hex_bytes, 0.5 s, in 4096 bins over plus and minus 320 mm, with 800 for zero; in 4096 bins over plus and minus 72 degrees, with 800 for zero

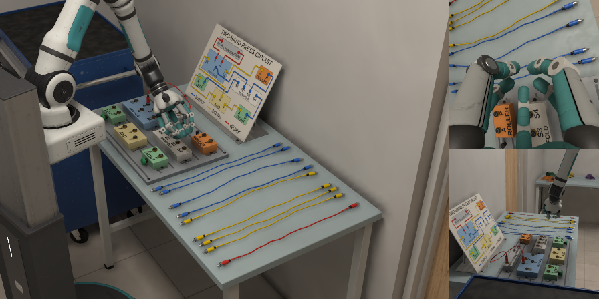R -134 1175 1872, 48 73 -48, -58 68 45, 29, tips 0 -22 146, 21 -7 146, 13 18 146, -14 18 147, -22 -7 146. Base. Camera 1346, 0 55 83, 100 0 0

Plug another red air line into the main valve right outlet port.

958649ABC75FA8C74CD00800800800800800800800800800800800800800800800800800800
